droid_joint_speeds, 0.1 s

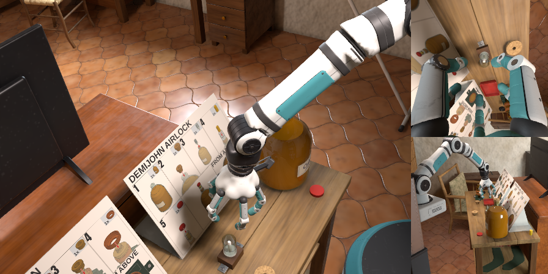R joints -3 53 75 -1 41 -58, 753 37 200, 18 0 -98, 48 88 9, 81, tips 0 -49 147, 46 -15 147, 29 39 146, -28 39 147, -46 -15 146. Torso joints 785. Base. Camera 838 658 1033, -5 -74 -68, -98 16 -10

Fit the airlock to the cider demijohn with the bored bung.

[-0.07, 0.69, -1.01, -0.06, 0.73, 0.02, 0.48, 0.000, 0.000, 0.000, 0.000, 0.000, 0.000, 0.000, 0.000, 0.000, 0.000, 0.000, 0.000, 0.000, 0.000, 0.000, 0.000, 0.000, 0.000, 0.00]
